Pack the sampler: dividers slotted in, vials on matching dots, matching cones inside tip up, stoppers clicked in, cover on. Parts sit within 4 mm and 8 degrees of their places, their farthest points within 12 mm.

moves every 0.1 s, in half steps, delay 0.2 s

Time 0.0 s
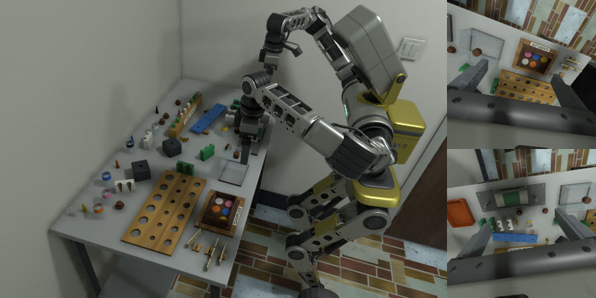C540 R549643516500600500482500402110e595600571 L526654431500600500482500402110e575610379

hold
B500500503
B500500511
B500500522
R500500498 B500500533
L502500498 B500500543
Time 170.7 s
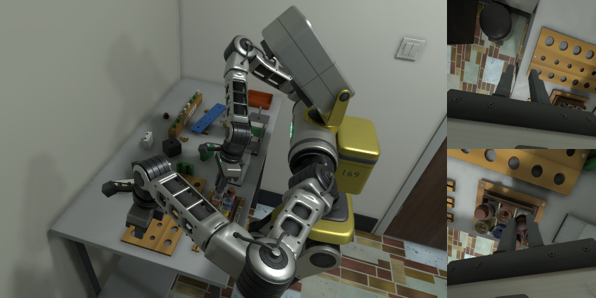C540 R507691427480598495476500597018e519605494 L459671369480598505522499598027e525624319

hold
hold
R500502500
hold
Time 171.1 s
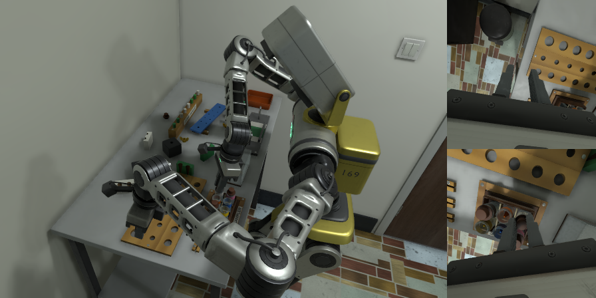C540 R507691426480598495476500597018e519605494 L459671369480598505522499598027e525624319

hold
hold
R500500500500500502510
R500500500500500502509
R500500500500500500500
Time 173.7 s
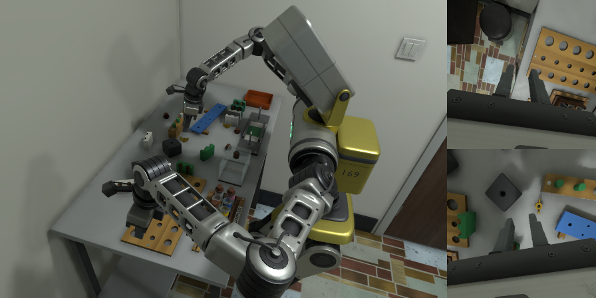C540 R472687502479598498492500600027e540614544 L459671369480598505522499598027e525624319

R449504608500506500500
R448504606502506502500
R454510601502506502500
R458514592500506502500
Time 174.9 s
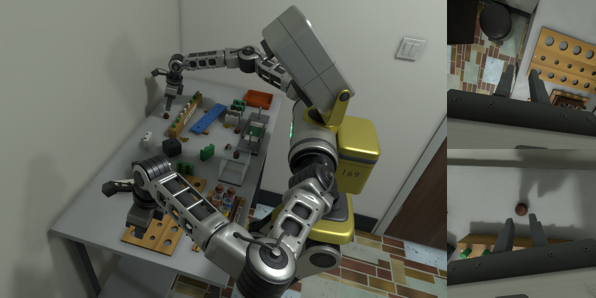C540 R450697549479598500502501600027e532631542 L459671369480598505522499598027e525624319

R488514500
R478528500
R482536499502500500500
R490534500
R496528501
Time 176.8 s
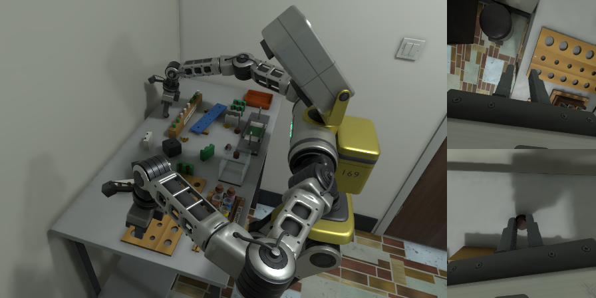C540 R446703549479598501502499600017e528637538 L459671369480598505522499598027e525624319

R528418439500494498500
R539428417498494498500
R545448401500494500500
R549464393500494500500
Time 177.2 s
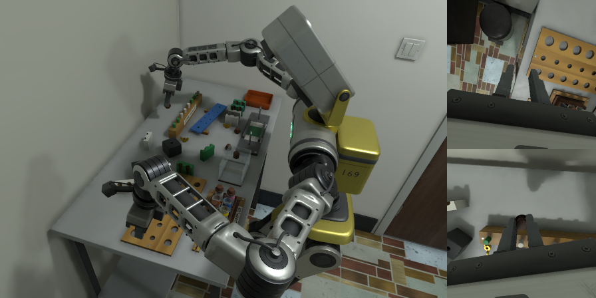C540 R451685539479598500499499600017e533624541 L459671369480598505522499598027e525624319

R551480388
R551488388498496498500
R550496386498494498500
R550500384500494498500e492470477
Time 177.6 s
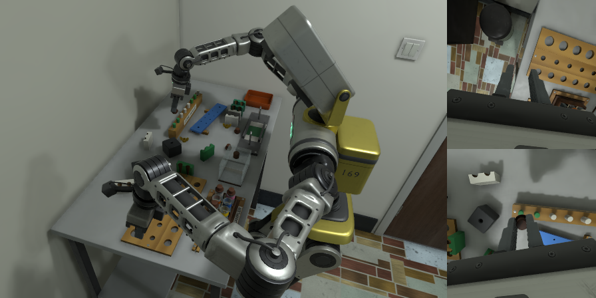C540 R462678516479598500495499600017e539615544 L460671369480598505522499598027e525624319

R552500384500494500500
R552500386500494500500
R550500386498494498500
R550500386498494498500
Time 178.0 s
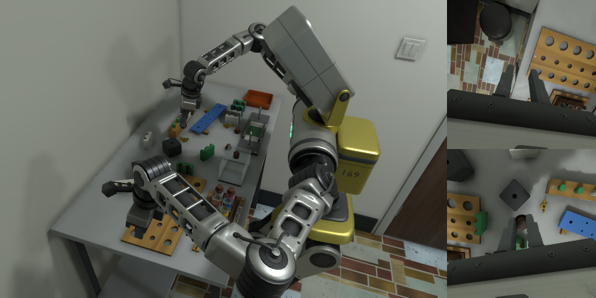C540 R473678491479598499491499600017e538608539 L459671369480598505522499598027e525624319

R552500386500494500500
R552500386500494500500e471472432
R551500388498494500500e471474424
R551500388498494500500
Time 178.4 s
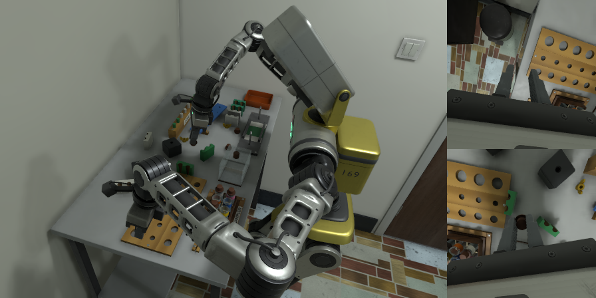C540 R484678466479598498487499599017e532604529 L459671369480598505522499598027e525624319

R551500388500496498500
R550500386500496498500
R550500386498494500500
R551500388498494500500
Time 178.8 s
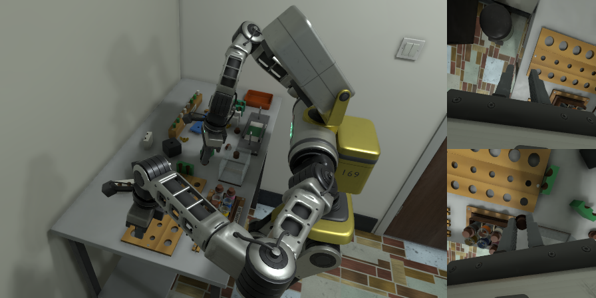C540 R495678441480598497483499599017e525599511 L459671369480598505522499598027e525624319

R549504393500494500500
R545512401500494500500
R536526421
R525536445498496500500
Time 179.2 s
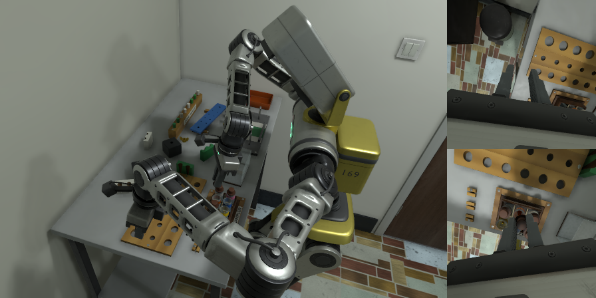C540 R506679417480598497479499598017e523598489 L460671369480598505522499598027e525624319

R513536469
R504532487
R502520498
hold
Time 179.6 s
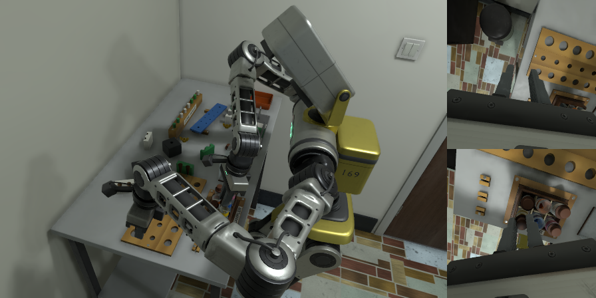C540 R511686407480598495477500597017e522602476 L459671369480598505522499598027e525624319

hold
hold
R498506500
R498512500e501500494
R500518500e501502492
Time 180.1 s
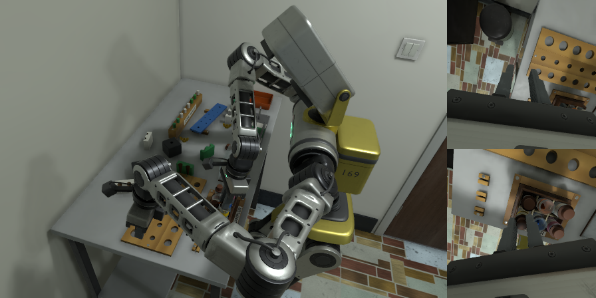C540 R511688407480598495477500597017e522603475 L459671369480598505522499598027e525624319

R502518500
R502520500
R500522500
R500528502
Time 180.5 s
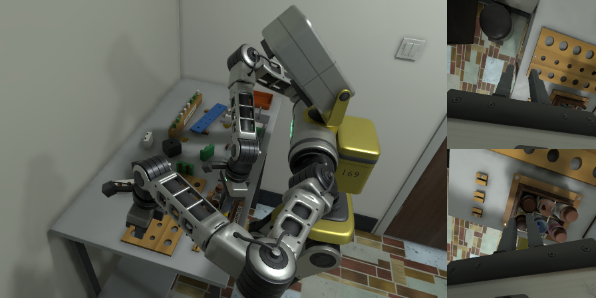C540 R511691407480598495477500597017e522604473 L459671369480598505522499598027e525624319

R502536502e489526498
R502540502e486534498
R502542502e486534498
hold
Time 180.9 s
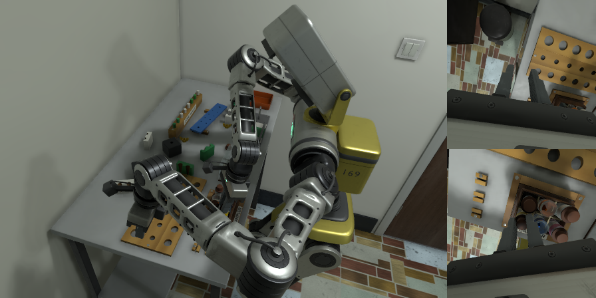C540 R511691407478598495477500597017e521605473 L460671369479598505522499598027e525624319

hold
hold
R500518502
R500498502502500498500
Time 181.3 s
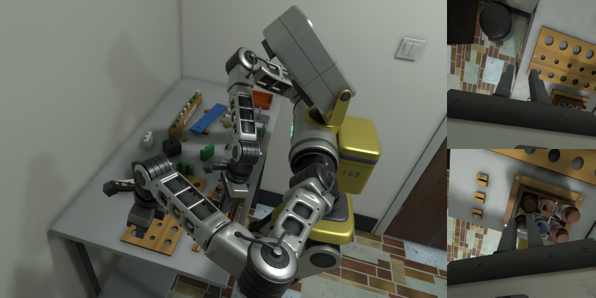C540 R511691407478597494477500597017e520607474 L460671369479598505522499598027e525625319

R500492502
R500492502
R500498502
R498504502500498498500
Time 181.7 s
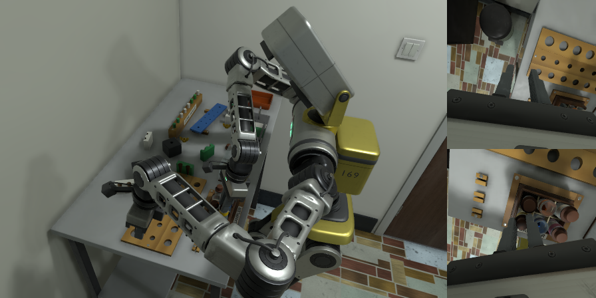C540 R511690407479598495477500597017e520606475 L459671369480598505522499598027e525625319

hold
R500502500
hold
hold
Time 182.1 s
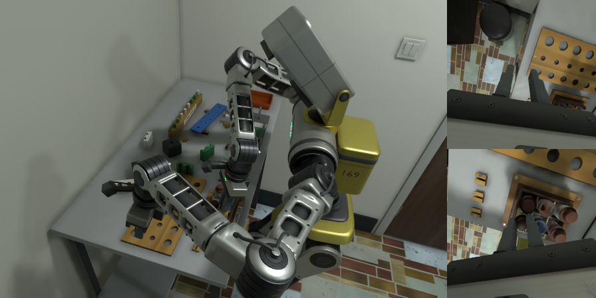C540 R511691407480598495476500597017e520607475 L459671369480598505522499598027e525625319

R500500500500500500510
hold
hold
hold
hold
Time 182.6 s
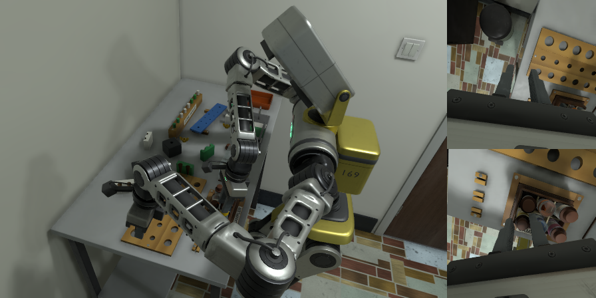C540 R511691407480598495476500597027e520607475 L459671369480598505522499598027e525625319

hold
R501470504502502500500
R503442516502506498500
R506438550499508496500
R512450583501510496500
R516470609501514496500
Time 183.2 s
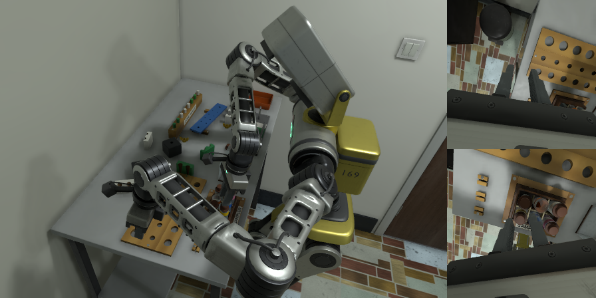C540 R512683410481598496479500598027e521604478 L460671369480598505522499598027e525625319

R518488621501514494500
R518498625501514494500
R517502627503514493500
R519502627503514493500
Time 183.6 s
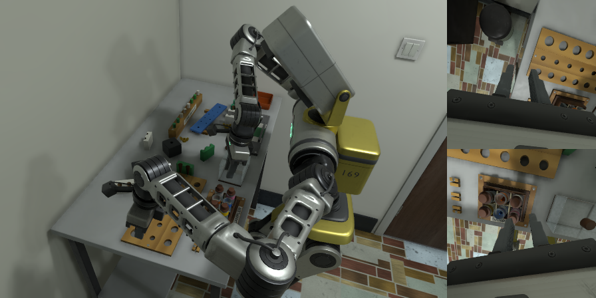C540 R515677434484599498488501599027e524598499 L460671369480598505522499598027e525625319

R519502627501514494500e558506618
R519502627501514494500
R519500627501514494500
R517502627501514494500
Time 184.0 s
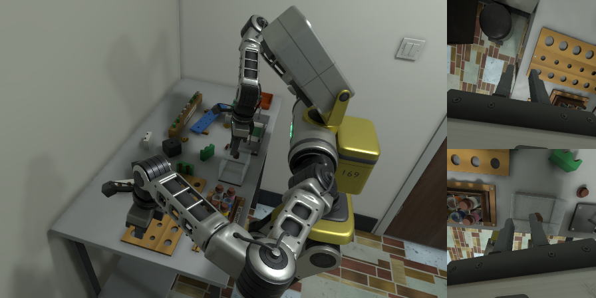C540 R519677461488599499499501600027e533598525 L459671369480598505522499598027e525624319

R517502627501514494500
R519502627503514493500e614552587
R519504627503514493500e617560572
R517512625501514494500e615572558
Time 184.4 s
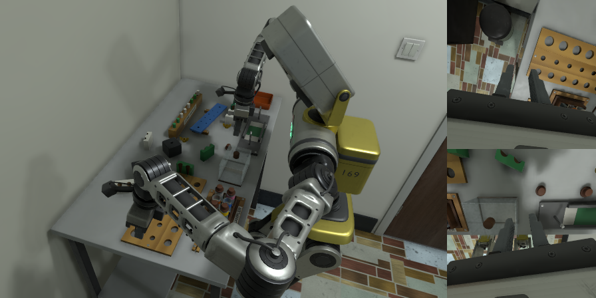C540 R523677488492600500509501600027e554607550 L459671369480598505522499598027e525624319

R516524623501514494500e608580543
R517542613501512494500
R514556597501512494500
R509562569501512496500
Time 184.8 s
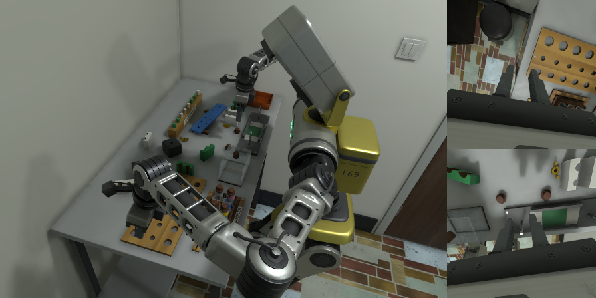C540 R527681514496600500519501598027e579622563 L460671369480598505522499598027e525624319

R505564544501510496500
R502554522501506496500
R502538510502504498500
R501520504
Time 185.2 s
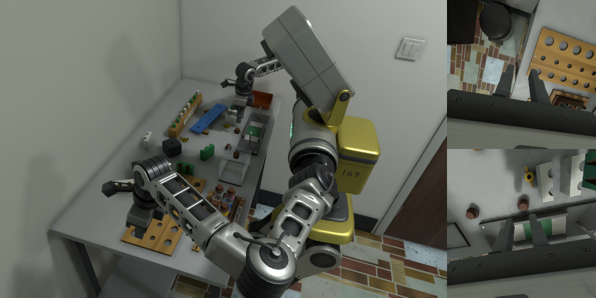C540 R528694527500600500527500596027e590633565 L460671369480598505522499598027e525624319

hold
hold
hold
R494524501
R490546500e486510500 Le498500500
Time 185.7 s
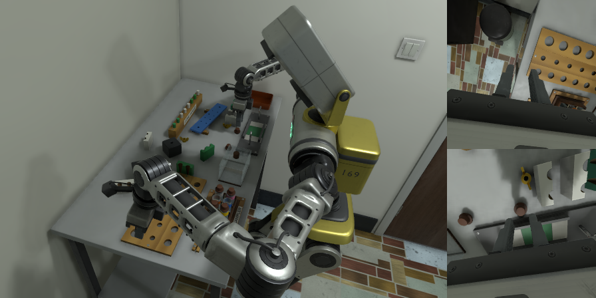C540 R529698528500600500528500596027e590634565 L459671369480598505522499598027e525624319

R494548501
R500534500
R500516500
hold
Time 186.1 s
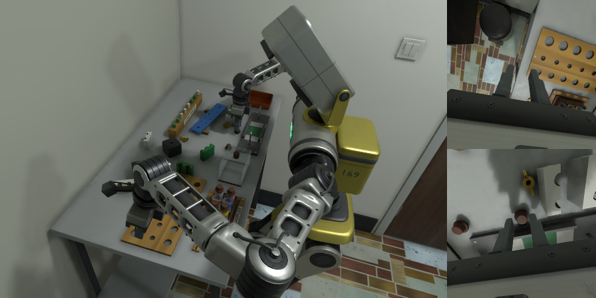C540 R527705528501600500528500596027e587636565 L459671369480598505522499598027e525624319

hold
R500500500
R500500500498500500473
hold
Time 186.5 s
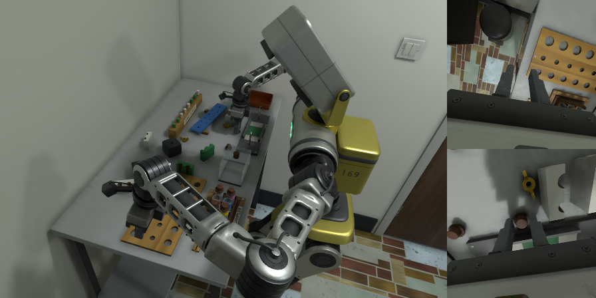C540 R527707528500600500528500596027e587636565 L459671369480598505522499598027e525624319

R500500500500500500500
hold
hold
hold
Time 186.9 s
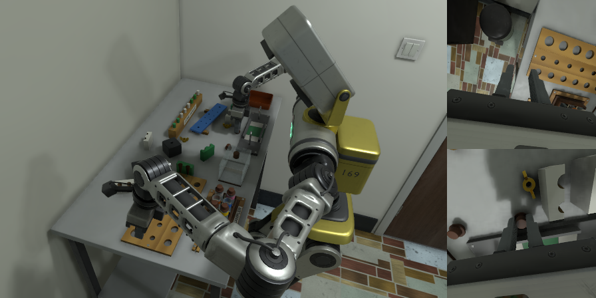C540 R527707528500600500528500596017e587636565 L460671369480598505522499598027e525624319

R500474498500504500500
R499446494500508500500
R497426482500512500500
R492418465500514500500
R486420437500518500500
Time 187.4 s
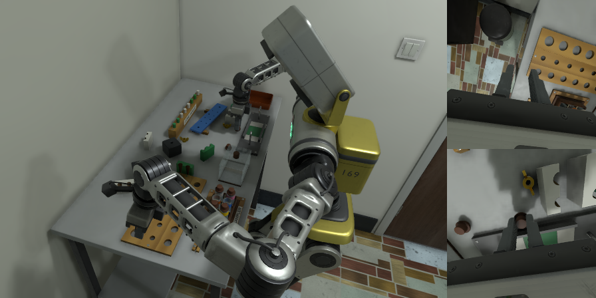C540 R527701527500600500531500595017e588635565 L459671369480598505522499598027e525624319

R482428414500520498500
R481446398500520498500e401436478
R480464388500522500500e393432465
R477478384500522500500e386438450
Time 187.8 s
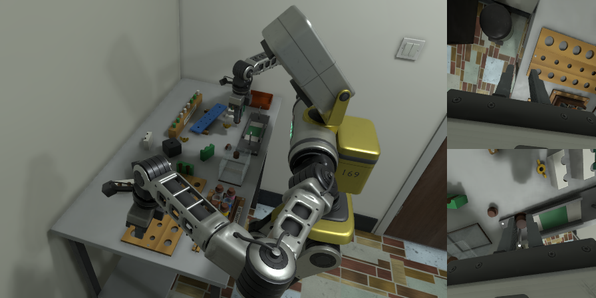C540 R525684515500600500543500590017e577628564 L460671369480598505522499598027e525624319

R477486382498522500500e386448436
R474494381498522500500e390454423
R476500378498522500500
R476502378498522500500
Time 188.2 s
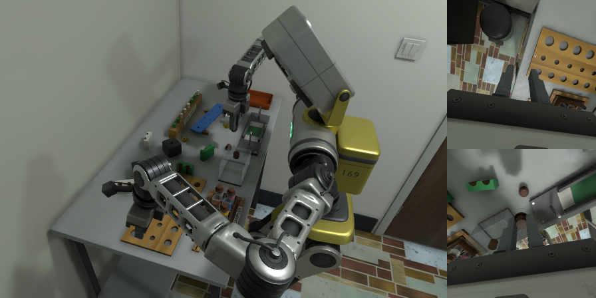C540 R520678490500600501557499582017e553614553 L459671369480598505522499598027e525624319

R474500379498522500500
R474500381498522500500
R474502381498520502500
R474502379498520502500
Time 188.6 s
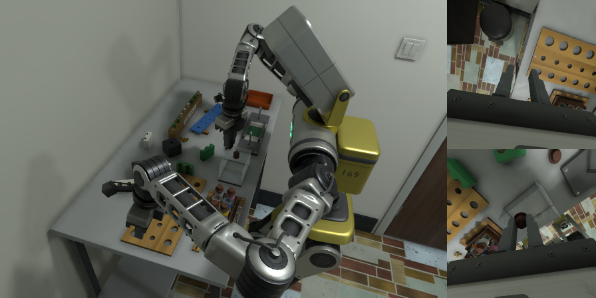C540 R515678464501600501569499572017e532607532 L459671369480598505522499598027e525625319

R474502379498522500500
R475506387498520500500
R477514398498518502500
R481526420498516502500
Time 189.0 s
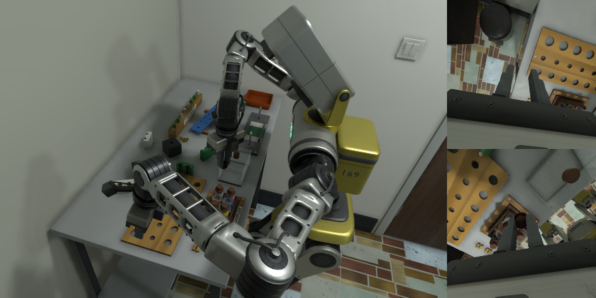C540 R510678438501600501580499560017e520606506 L459671369480598505522499598027e525625319

R484536442498514500500
R489538469498510500500
R494532489498506502500
R498518498
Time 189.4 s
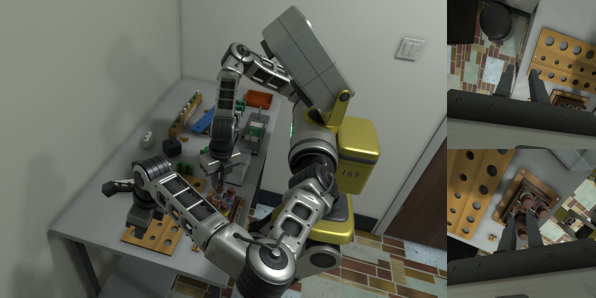C540 R507683420501600501586499550017e517610488 L460671369480598505522499598027e525625319

hold
hold
hold
R498508500500500498500
R498516500
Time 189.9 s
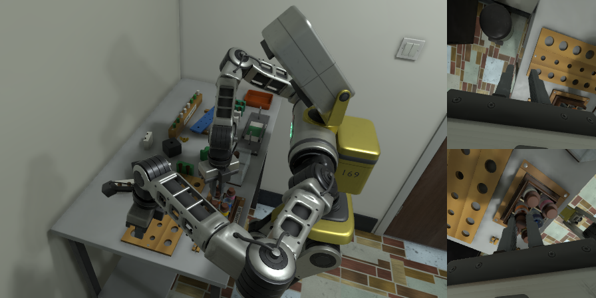C540 R506688418500600500588500548017e516612486 L459671369480598505522499598027e525625319

R500518500
R500518500
R500520500
R500522500
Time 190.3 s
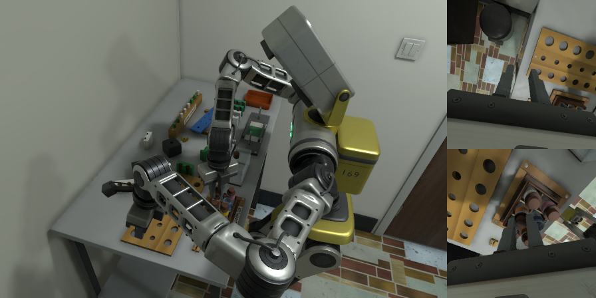C540 R506690418501600500588499548017e515613486 L459671369480598505522499598027e525625319

R500528500
R500536500
R500538502
R500542502
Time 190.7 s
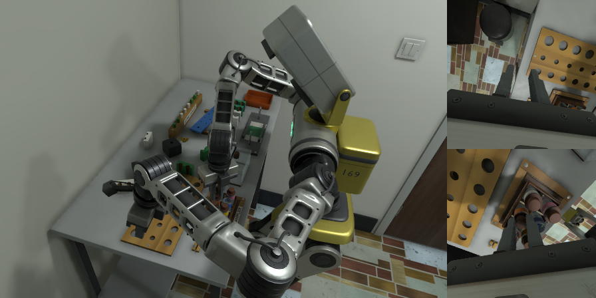C540 R506692418500600500588500548017e515614486 L460670369479598505522499598027e525624319

hold
hold
R500518502
R500498502
R498494502
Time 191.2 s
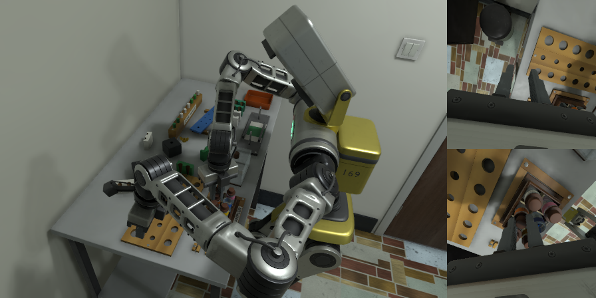C540 R506692418500600500588500548017e515614486 L460671369479598505522499598027e525625319

R498494502
R500498502
R500502502
R500504500
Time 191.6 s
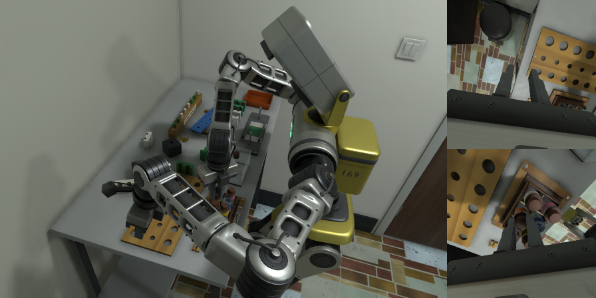C540 R506691418501600500588499548017e515614486 L460671369480598505522499598027e525625319

R500502500
hold
hold
R500500500500500500510
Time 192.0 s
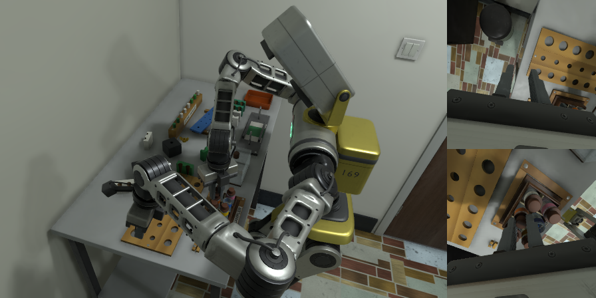C540 R506692419500600500588500548017e515614486 L459671369480598505522499598027e525625319

hold
hold
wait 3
R501470504500498500500
R503442516500494500500
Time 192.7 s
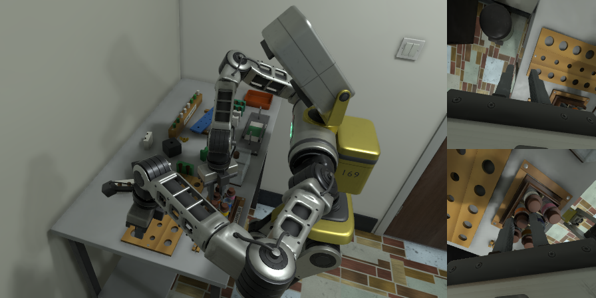C540 R506691419500600500588500548027e515614486 L459671369480598505522499598027e525625319

R508438549500488500500
R514450583500484500500
R516470609500482500500
R518488621500480500500
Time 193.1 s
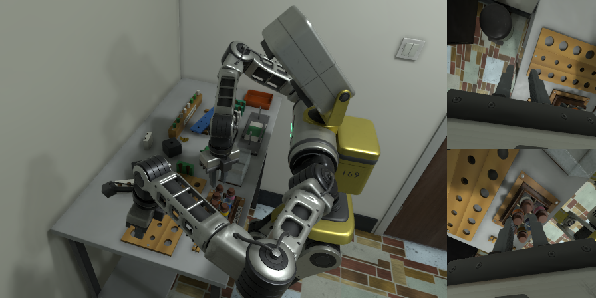C540 R507681426500600500585500553027e517609492 L460671369480598505522499598027e525625319

R520498624500480500500
R520500624502480500500e551502615
R521502626502480498500e563508613
R521504626502480498500
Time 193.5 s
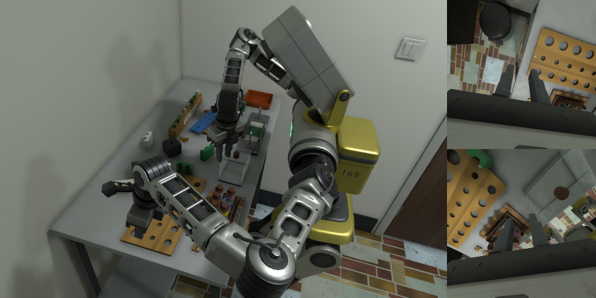C540 R511678452500600499576501565027e524606518 L459671369480598505522499598027e525625319

R520512624502480500500
R518522623502480500500
R516540611502482500500
R516554597502482500500
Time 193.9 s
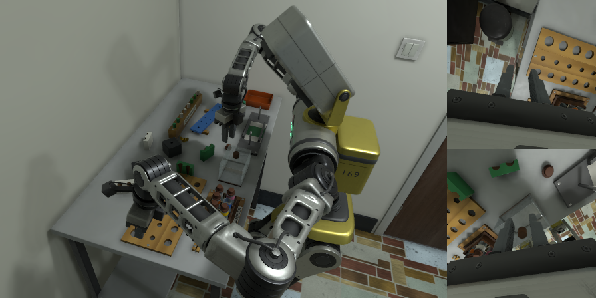C540 R515679479500600500565500576027e540610542 L459671369480598505522499598027e525625319

R511562569502484500500
R507564541500488500500e525530518
R503552520500492500500e510518509
R501536508502494500500
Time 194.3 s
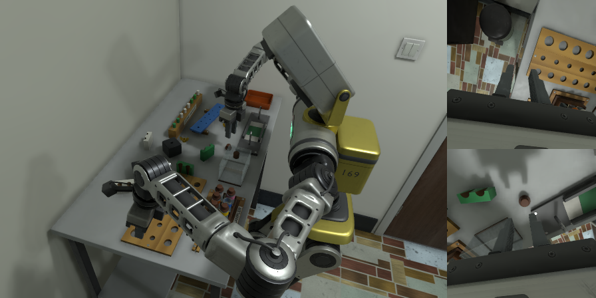C540 R518691497500600500555500583027e555621556 L460671369480598505522499598027e525625319

R500520502
hold
hold
hold
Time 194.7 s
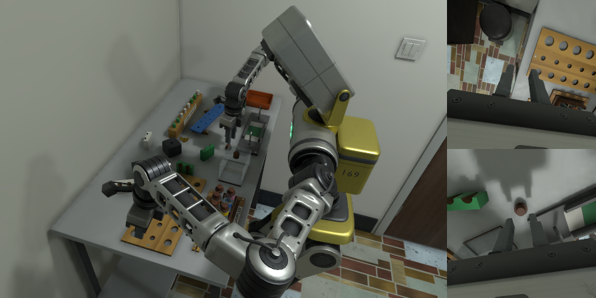C540 R518698499500600500552500585027e556624557 L459671369480598505522499598027e525625319

R496524501
R492546503498500500500
R494548503
R498534502
R500518500
